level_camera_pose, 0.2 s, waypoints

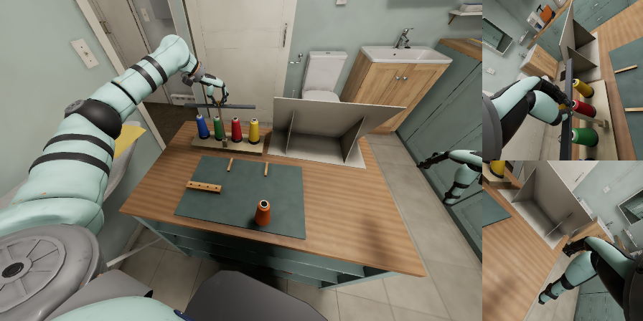R 425 325 208, 0 100 0, 21 0 98, 81, tips 13 -10 103, 18 89 104, 3 90 105. L -100 306 573, 1 100 0, -91 1 -42, 7, tips 13 -30 103, 18 -43 102, 5 -56 106. Base. Camera 558, -4 74 67, 100 5 0
R606581302500600500521500598081t500500500i500500500m500500500 L475577393501600500409501458007t500500500i500500500m500500500 B500500500

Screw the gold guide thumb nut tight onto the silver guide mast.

L475577394501600500409501458007t500501500m500499500
